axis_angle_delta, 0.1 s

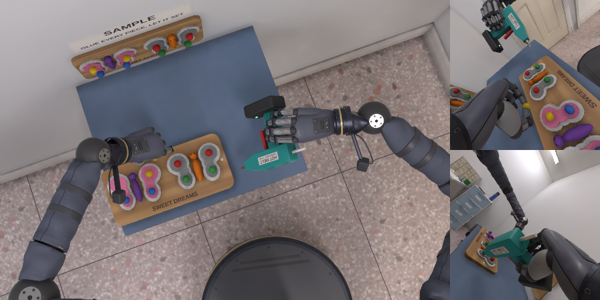R 514 -2 943, 17 71 -69, -16 71 69, 22, tips 16 26 125, 21 64 125, 5 63 125, -12 61 122, -28 60 109. L 515 290 842, 1 0 -100, -22 98 0, 2, tips 18 -34 106, 18 -58 108, 6 -45 63, -10 -42 56, -22 -41 52. Base. Camera 318 136 2164, 14 -2 -99, -13 -99 0

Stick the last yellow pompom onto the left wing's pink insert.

right position: 0.0 0.0 0.2; rotation: 0.32 -0.94 -0.04 0.2; gripper: 0.7; thumb: 0.0 3.4 -1.3; index: -0.1 -1.7 -0.6; middle: 0.0 -0.8 -0.3; ring: 0.1 -0.4 -0.2; little: 0.0 -0.1 0.0
left position: -2.1 4.3 0.1; rotation: 0.42 0.87 -0.25 0.3; gripper: 0.0; thumb: 0.0 -0.2 -0.2; index: 0.1 0.5 -0.2; middle: 0.0 0.0 0.1; ring: 0.0 0.0 0.0; little: 0.1 0.0 0.0
